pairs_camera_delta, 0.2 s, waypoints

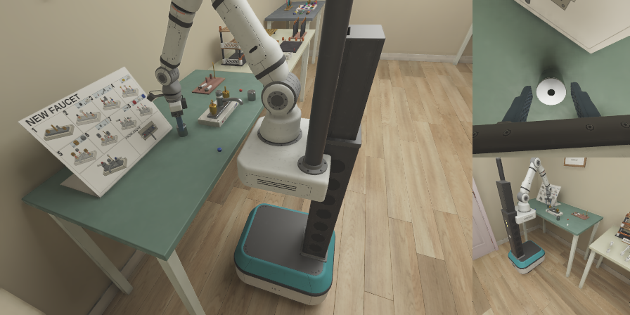R -242 -143 1049, 7 76 64, -26 -61 75, 56. Base. Camera 1457, -8 -76 -64

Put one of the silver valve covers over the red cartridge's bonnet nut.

position x=+1 y=+11 z=+10 rotation rx=+0.0 ry=-0.2 rz=-0.2 | base forward=+0 left=+0 turn_left=+0.0
